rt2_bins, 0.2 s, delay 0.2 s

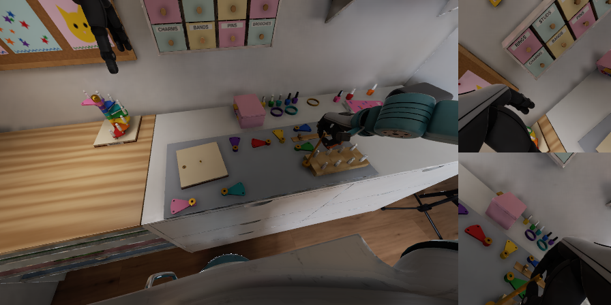R 410 -387 161, 7 -1 -100, 99 -15 7, 0, tips 18 36 106, 19 54 108, 7 44 66. L 534 135 408, 0 0 -100, -100 0 0, 96, tips 15 12 123, 21 -106 124, 4 -106 125. Base. Head -12 52. Camera 131 -16 538, 60 -13 -79, -21 -98 0

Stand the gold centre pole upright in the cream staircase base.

0 128 130 136 128 128 128 253 128 130 128 128 127 127 128 129 127 128 128 128 128 128 128 0 128 128 128 128 128 128 128 128 128 128 128 128 128 128
